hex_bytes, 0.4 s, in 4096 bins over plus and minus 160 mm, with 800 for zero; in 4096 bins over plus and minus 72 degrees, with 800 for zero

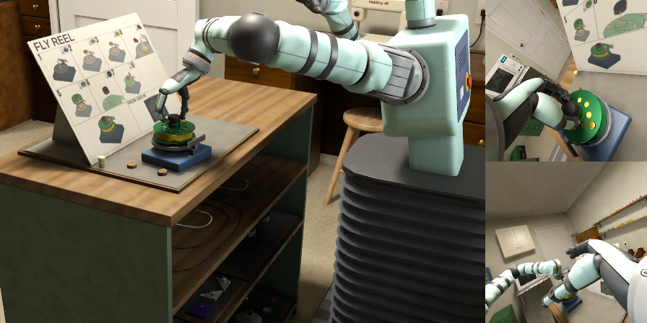R 163 269 1652, -9 14 -99, -92 -40 3, 81, tips 13 -10 103, 18 89 104, 3 90 105. L -141 485 1350, 0 100 2, 78 -1 63, 32, tips 12 -17 105, 20 -62 105, 5 -62 105. Camera 601, 1 40 92, 100 -3 0

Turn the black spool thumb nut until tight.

7FD8017FB8008008000008008008008008008008008008008018158108007F851BA0D8017E1800800811800800816801
